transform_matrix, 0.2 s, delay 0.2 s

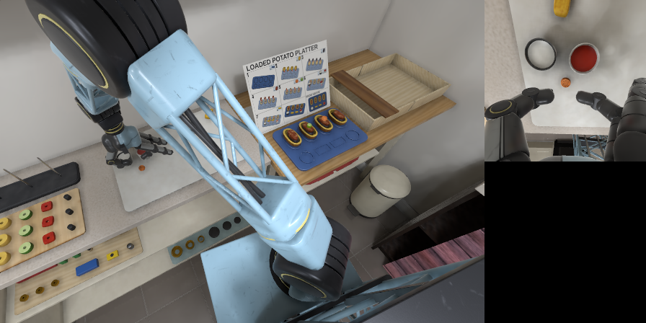R 609 386 64, 0 0 -100, 13 -99 0, 36, tips 0 -31 158, 30 122 160, 0 29 160, -30 125 157. Camera 7 178 762, 54 -20 -82, -35 -94 0
matrix: 0.992 0.129 0.004 0.609 0.129 -0.992 0.002 0.386 0.004 -0.002 -1.000 0.064; gripper: 0.036; thumb: 0.000 -0.031 0.158; index: 0.030 0.122 0.160; middle: 0.000 0.029 0.160; ring: -0.030 0.125 0.157

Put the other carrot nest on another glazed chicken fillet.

matrix: 0.992 0.129 0.003 0.612 0.129 -0.992 0.002 0.385 0.004 -0.002 -1.000 0.019; gripper: 0.029; thumb: 0.000 -0.028 0.158; index: 0.030 0.125 0.157; middle: 0.000 0.025 0.160; ring: -0.030 0.124 0.157
